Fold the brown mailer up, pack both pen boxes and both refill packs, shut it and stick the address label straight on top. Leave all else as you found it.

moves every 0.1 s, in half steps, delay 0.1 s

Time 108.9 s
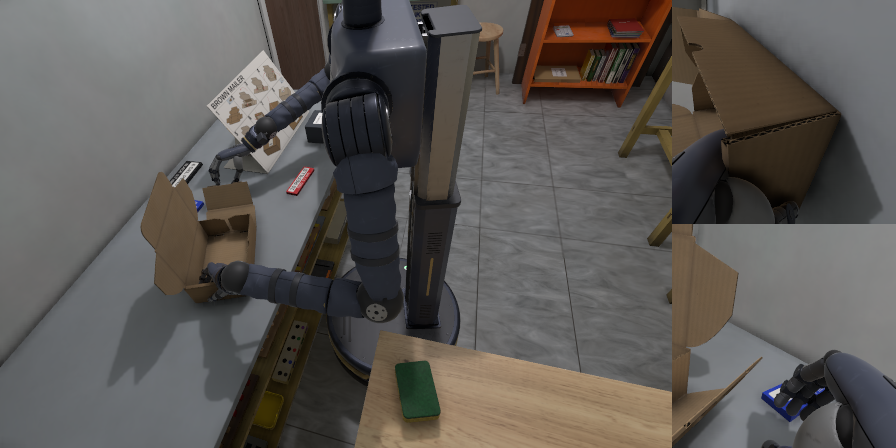C547 R387690471466575444410457498031t515523624i521569625m504570625r488571622l472572609e493651538 L395702373431570480511483402005t513462622i520441623m504443624r488445620l473440609e504663340

R511562444474518508500
R511534422486506508500
R510510418496498506500
R505490428502488506500
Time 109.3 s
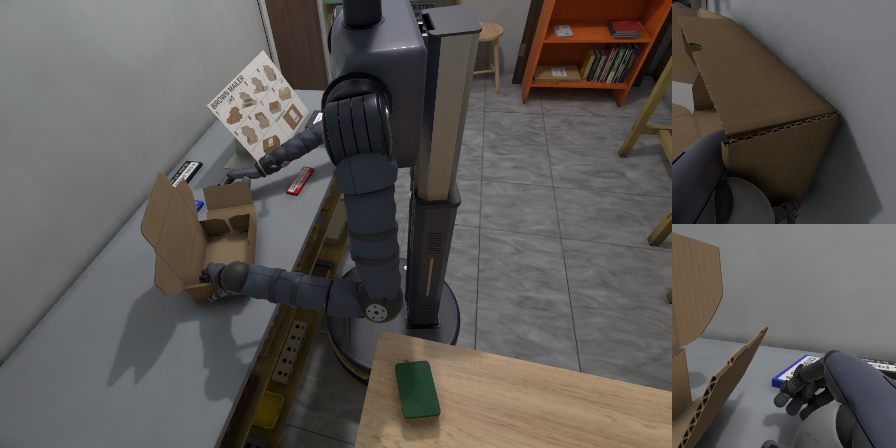C547 R389700459456562435412454515031t515523624i521569625m504570625r488571622l472572609e501663518 L395702373431570480511483402005t513462622i520441623m504442624r488444620l473440609e504663340

R499472442506472508500
R493460456512454512500
R491460464518440520500
R493468472519434528500
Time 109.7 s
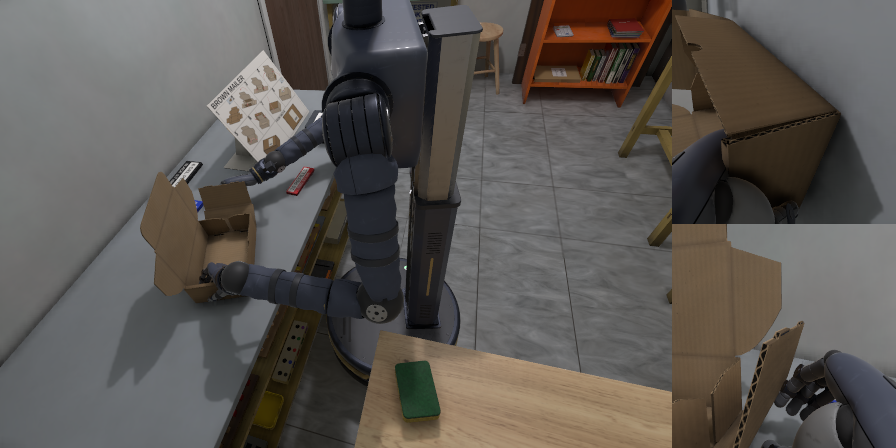C547 R390694446468563430416447490031t515523624i521569625m504570625r488571622l472572609e482653531 L395702373431570480510483402005t513462622i520441623m504442624r488444620l473440609e504663340

R496472476521434536500
R498474476521438544500i501501501
R502478476519442550500
R504484480513454546500i501502501
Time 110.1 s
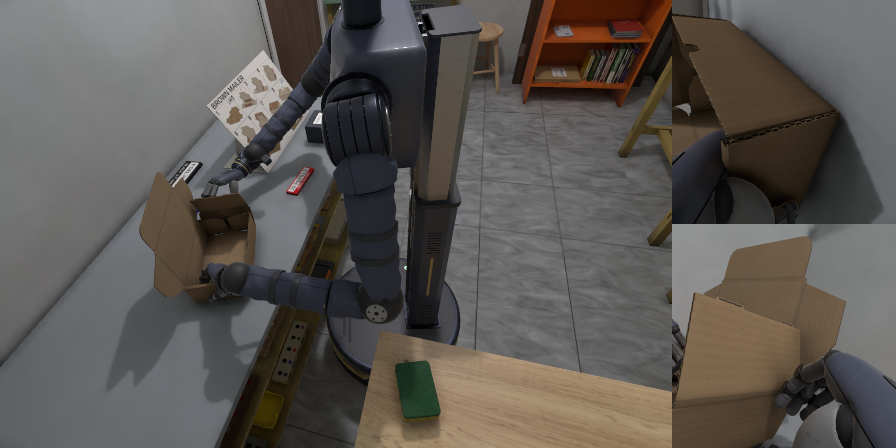C547 R390688441481568429450431448031t515523624i521569625m504570625r488571622l472572609e461639535 L395702373431570481510483402005t513461622i520440624m504442624r488444620l473440609e504663340

R502492488506476526500
hold
Ri500503500
hold
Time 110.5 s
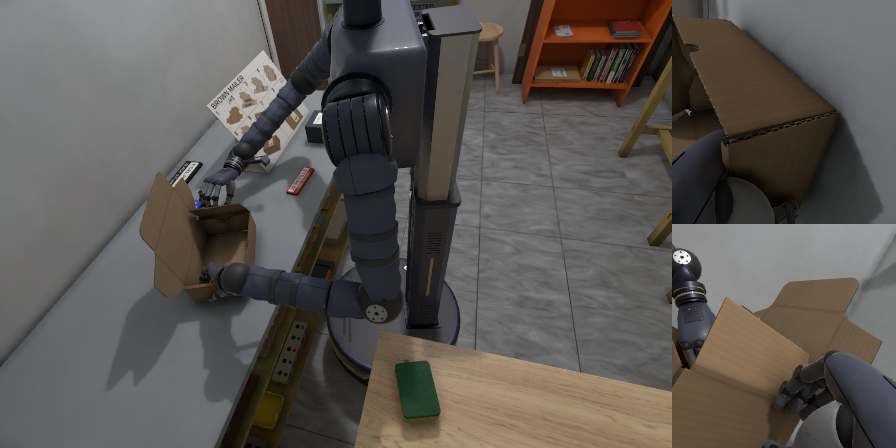C547 R390687439481567429471427439031t515523624i521569626m504570625r488571622l472572609e458639534 L395702373431570481510483402005t513461622i520441624m504442624r488444620l473440609e504663340

R500496500502498502500t500493500i500511500m500507500r500507500l500507500 L502512502498502504500
R508484504508496512500t500485500i501521499m500516500r500513500l500515500 L502512504496502504500
R516476504512496520500i501523499r500513500l501513500 L502514504494502504500
R518476498516494524500i500516499r500509500 L502514502494502504500
R512480486518492522500l500502500 L500514502494502502500
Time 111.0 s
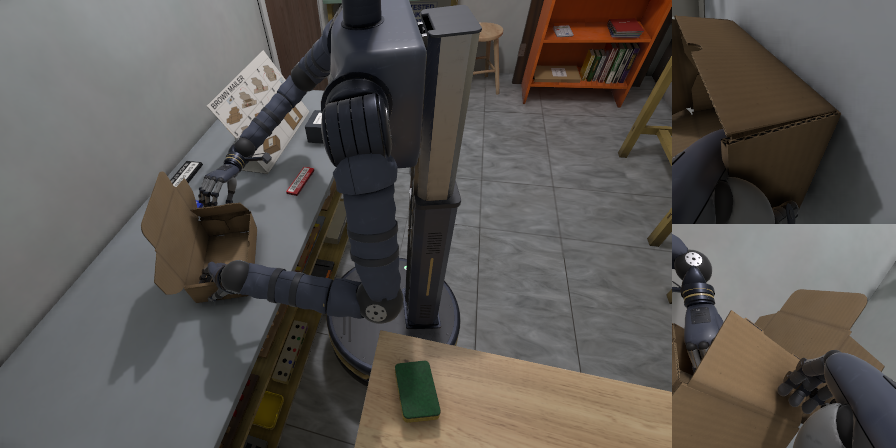C547 R392684440477569431478428434059t515511624i522587625m504583625r488582622l472586610e459636537 L395702374431569479510481402005t513461622i520441623m504442624r488444620l473440609e504663340

R503494468516490516500i500502500l500501500 L500514502
R497510458516490512500i500499500 L502514502496502504500
R495524460518492510500i500497500
R495536470522494510500i500496500
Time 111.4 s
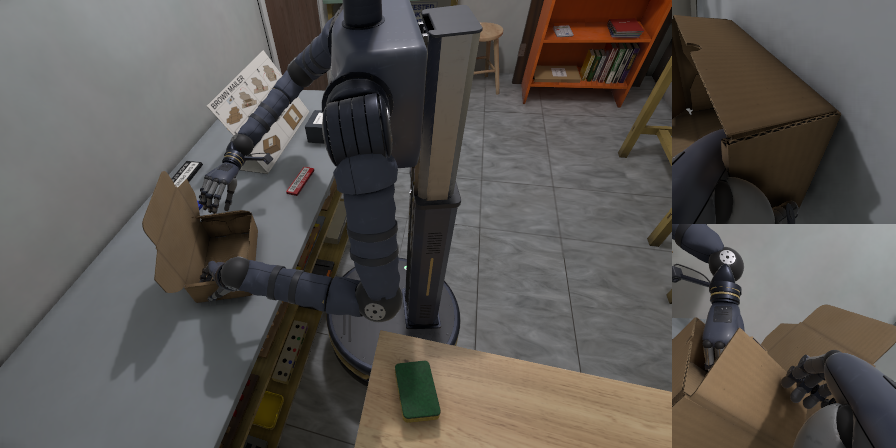C547 R394683433471574439494435424066t515508624i521593624m504586625r488586622l473588609e453633535 L395702374431569477510477403005t513461622i520440624m504442624r488444620l473440609e504663341

R494544480528494513500i500495500 Lt502480491m501505497
R494540488526494510500i500494501
R494522496514498506500i500493501
R496508500506500502500i500494501
